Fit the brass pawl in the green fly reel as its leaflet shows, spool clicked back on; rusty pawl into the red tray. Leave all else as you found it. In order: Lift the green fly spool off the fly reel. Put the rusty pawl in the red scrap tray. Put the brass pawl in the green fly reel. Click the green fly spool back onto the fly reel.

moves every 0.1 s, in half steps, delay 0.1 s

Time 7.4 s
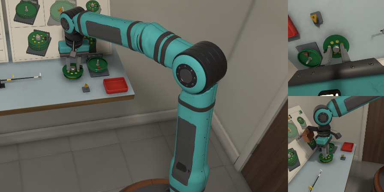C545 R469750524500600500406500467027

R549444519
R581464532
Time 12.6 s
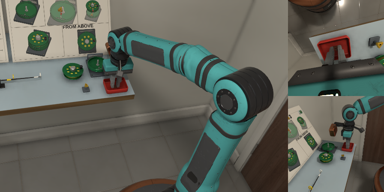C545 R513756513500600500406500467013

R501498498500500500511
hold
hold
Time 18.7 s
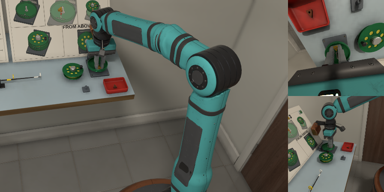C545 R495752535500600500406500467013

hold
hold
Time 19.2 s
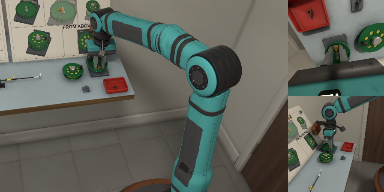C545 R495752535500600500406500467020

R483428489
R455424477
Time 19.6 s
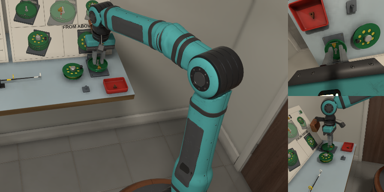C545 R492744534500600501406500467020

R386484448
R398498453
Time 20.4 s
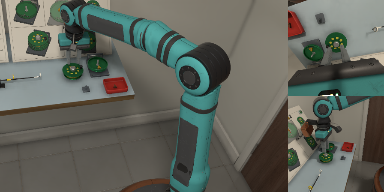C545 R470741524500600501406500467027

hold
R503520499
R503540499
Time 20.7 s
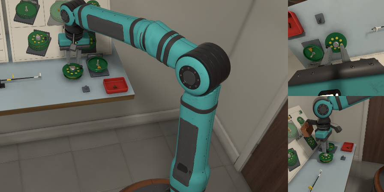C545 R469742524500600501406500467027

R501552498
R501548498
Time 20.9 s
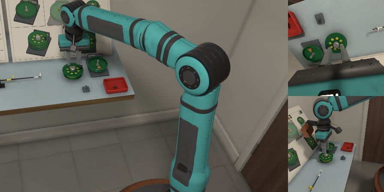C545 R469743524500600501406500467027

R502532497
R501516498500500500500
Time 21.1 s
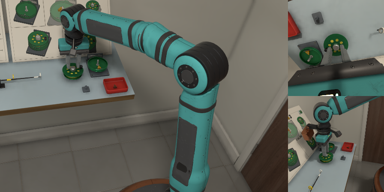C545 R469748524500600500406500467027

hold
R501500498
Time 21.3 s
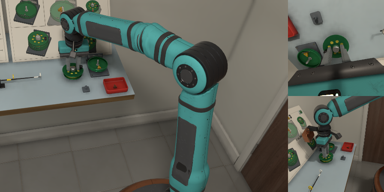C545 R469750524500600500406500467027

R502498497500500500473
hold
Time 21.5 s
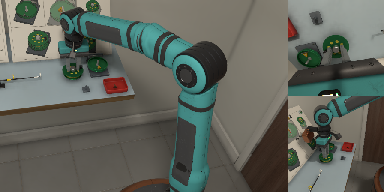C545 R469751524500600500406500467027

hold
hold
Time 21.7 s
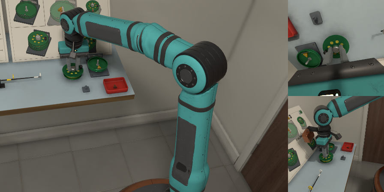C545 R469751524500600500406500467021

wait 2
R503488499
R504472500
R513440506
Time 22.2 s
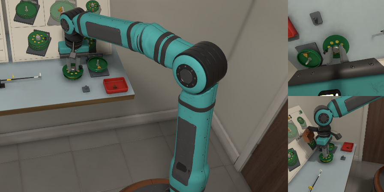C545 R469751524500600500406500467021

R527412517
R555408537
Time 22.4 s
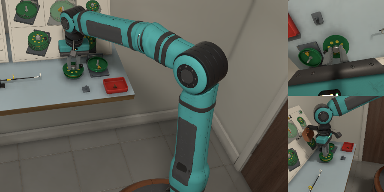C545 R470748524500600500406500467021

R584424555
R604456567
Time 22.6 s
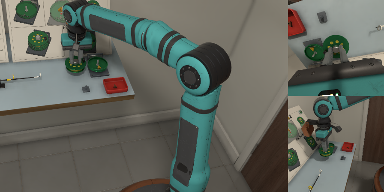C545 R473740526500600500406500467021

R609482570
R591502559
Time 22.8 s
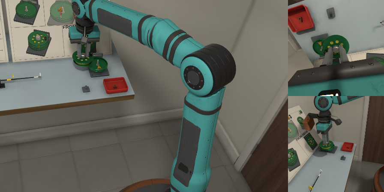C545 R480736531499600500406499467021

R565514540
R537512520
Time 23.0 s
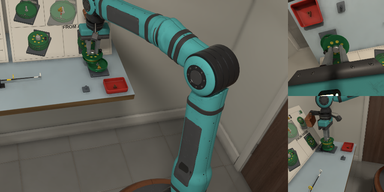C545 R488736537499600500406499467021

hold
hold
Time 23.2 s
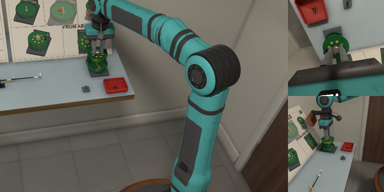C545 R492737539500600500406500467021

R503498499
hold
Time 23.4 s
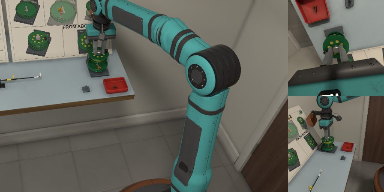C545 R493737539500600500406500467021

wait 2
R502504497
R502512497
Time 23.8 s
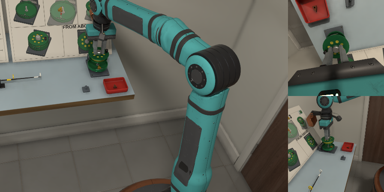C545 R493738540500600500406500467021

R502522497
R501528498
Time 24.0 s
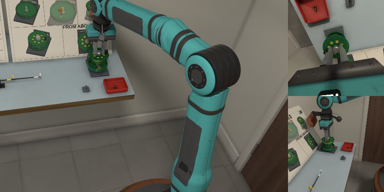C545 R493739539500600500406500467021

R501532498
R501532498
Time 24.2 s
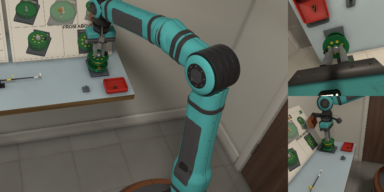C545 R493741539500600500406500467021

R501530498
R501528498
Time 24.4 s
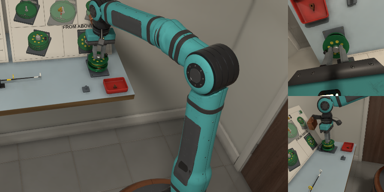C545 R493744539500600500406500467021

R501524498
R503524499
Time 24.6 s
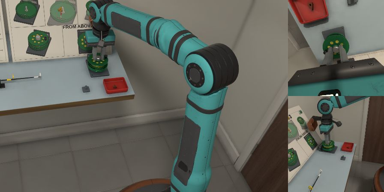C545 R493745539500600500406500467021

R503526499
hold
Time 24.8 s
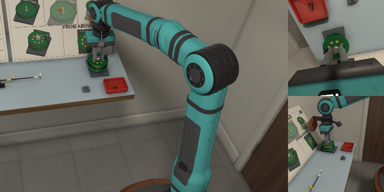C545 R493746540500600501406500467021

R501516498
R501506498
R501500498
R501494498
hold
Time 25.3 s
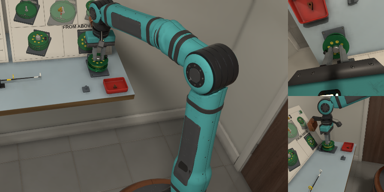C545 R493746540500600501406500467021

R501492498
hold
hold
R502496497
hold
hold
hold
R501496498
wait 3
R501496498500500500510
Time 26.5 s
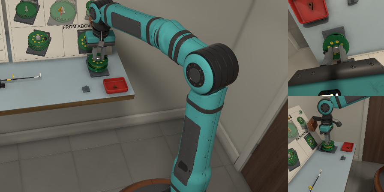C545 R493746540500600500406500467021

R501496498500500500506
hold
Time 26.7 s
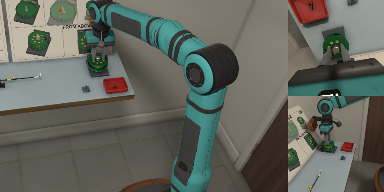C545 R493746540500600500406500467028

R502488497
R504472498
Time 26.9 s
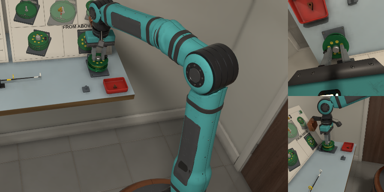C545 R493746540500600500406500467027

R502448497
R501424498
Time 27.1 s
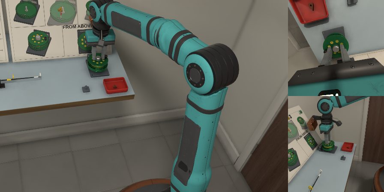C545 R493744539500600500406500467027

R504402490
R509386478
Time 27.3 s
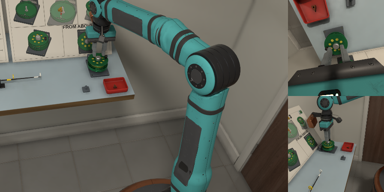C545 R493740539500600500406500467027

R519386455
R528394433500500500540
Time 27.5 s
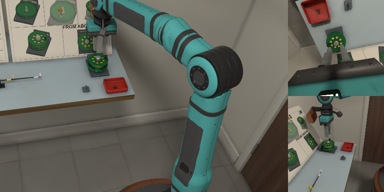C545 R493729538500600500406500467027

R530418425500500500540
R527442430500500500540
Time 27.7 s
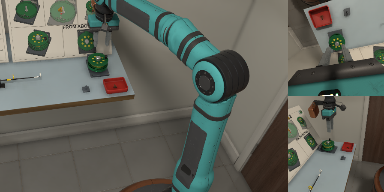C545 R495721533500600501406500467046

R520468449500500500540
R511484471498500499540
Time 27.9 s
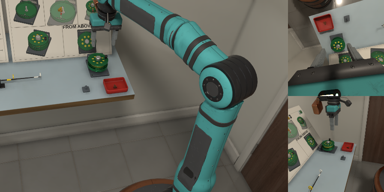C545 R497717528500600501406500467068

R506492487498500499520
hold
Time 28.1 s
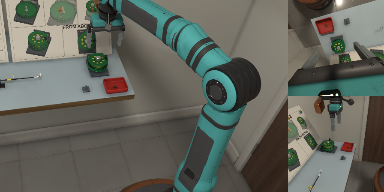C545 R498716525500600501406500467110

hold
hold
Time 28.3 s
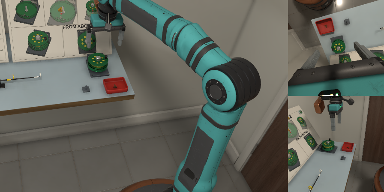C545 R498716525500600500406500467110

hold
hold
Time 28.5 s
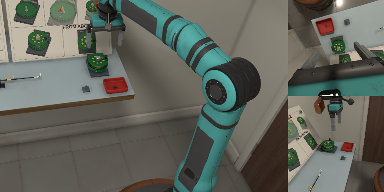C545 R498716525500600500406500467110

hold
hold
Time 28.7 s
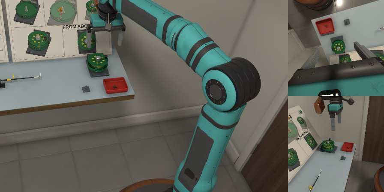C545 R498716525500600500406500467110

hold
hold
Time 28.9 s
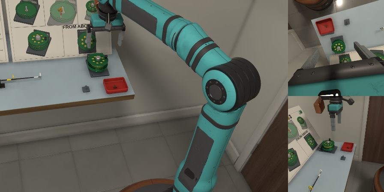C545 R498716525500600500406500467110

done
